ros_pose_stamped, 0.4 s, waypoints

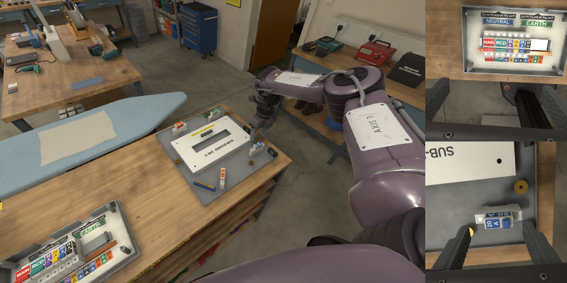R 590 -423 986, 0 0 -100, 23 -97 0, 62. L 367 431 1220, 0 0 -100, 22 -98 0, 110. Base. Head -21 49. Camera 129 -27 1592, 61 -23 -75, -35 -94 0
right_pose: {position: {x: 0.5898, y: -0.4228, z: 0.9860}, orientation: {x: -0.993, y: -0.118, z: 0.001, w: 0.002}}
right_gripper: {position: 0.0620}
left_pose: {position: {x: 0.3671, y: 0.4308, z: 1.2202}, orientation: {x: 0.994, y: 0.110, z: -0.001, w: 0.001}}
left_gripper: {position: 0.1100}
base: {forward: 0.0000, left: 0.0000, turn_left: 0.000}
head: {pan: -0.359, tilt: 0.850}

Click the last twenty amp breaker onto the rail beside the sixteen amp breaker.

right_pose: {position: {x: 0.5830, y: -0.4272, z: 0.9216}, orientation: {x: -0.993, y: -0.117, z: -0.002, w: 0.000}}
left_pose: {position: {x: 0.3672, y: 0.4307, z: 1.2202}, orientation: {x: 0.994, y: 0.110, z: -0.001, w: 0.001}}
base: {forward: 0.0000, left: -0.0001, turn_left: 0.000}
